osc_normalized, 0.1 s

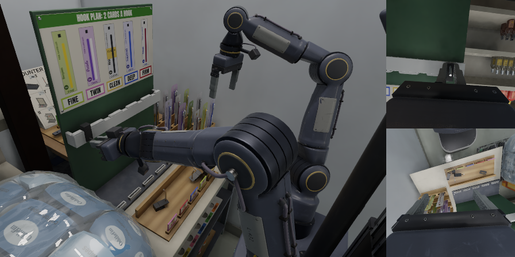R 396 -200 403, 2 2 -100, 17 98 2, 110. L 633 145 284, 94 1 -34, -2 100 -1, 16. Base. Camera 124 518 721, 39 -75 -54, -86 -50 8

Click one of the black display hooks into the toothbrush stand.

[0.007, 0.035, -0.131, 0.041, -0.019, -0.205, -0.27, -0.076, -0.002, 0.026, 0.000, 0.000, 0.000, 0.69, 0.000, 0.000, 0.000]
